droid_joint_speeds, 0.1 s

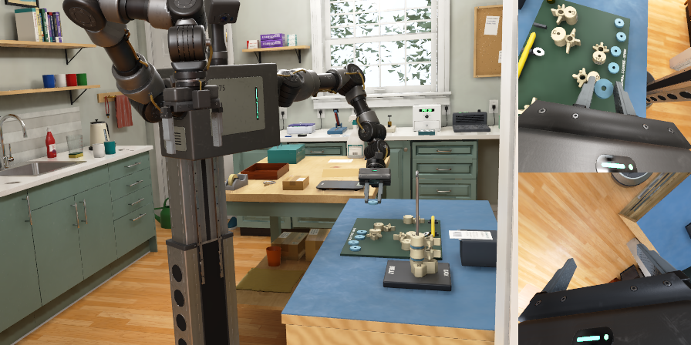R joints -32 138 34 104 -70 36 138, 480 -413 430, 0 0 -100, 0 100 0, 110. L joints 48 98 -106 111 -6 25 -142, 276 473 109, 35 -61 -71, -87 -50 0, 34. Torso joints 916. Base. Camera 1450 -1096 577, -74 65 -18, 67 74 -5

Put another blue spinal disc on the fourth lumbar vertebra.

[0.00, -0.01, -0.01, -0.01, 0.00, 0.00, -0.01, 0.00, 0.26, -0.15, 0.55, 0.43, -0.55, -0.52, 0.54, 1.00, 0.000, 0.000, 0.000, 0.00]
